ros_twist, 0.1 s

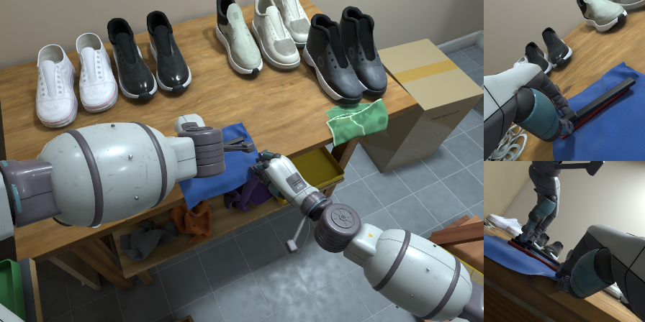R 559 -26 777, 75 14 -65, 64 11 76, 0, tips 21 47 154, 31 64 155, 6 60 154. L 661 110 808, 17 5 -98, -98 7 -17, 8, tips 21 -43 154, 29 -71 155, 5 -71 155. Base. Camera 169 220 1495, 50 -25 -83, -43 -90 1

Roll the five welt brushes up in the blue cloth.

right_twist: {linear: {x: 0.000, y: 0.000, z: 0.000}, angular: {x: 0.00, y: 0.00, z: 0.00}}
right_gripper: {position: 0.000}
right_thumb: {thumb_x: 0.000, thumb_y: 0.000, thumb_z: 0.000}
right_index: {index_x: 0.000, index_y: 0.000, index_z: 0.000}
right_middle: {middle_x: 0.000, middle_y: 0.000, middle_z: 0.000}
left_twist: {linear: {x: 0.000, y: 0.000, z: 0.000}, angular: {x: 0.00, y: 0.00, z: 0.00}}
left_gripper: {position: 0.000}
left_thumb: {thumb_x: 0.000, thumb_y: -0.021, thumb_z: -0.007}
left_index: {index_x: 0.000, index_y: 0.014, index_z: -0.006}
left_middle: {middle_x: 0.000, middle_y: 0.000, middle_z: 0.000}
cmd_vel: {linear: {x: 0.000, y: 0.000}, angular: {z: 0.00}}
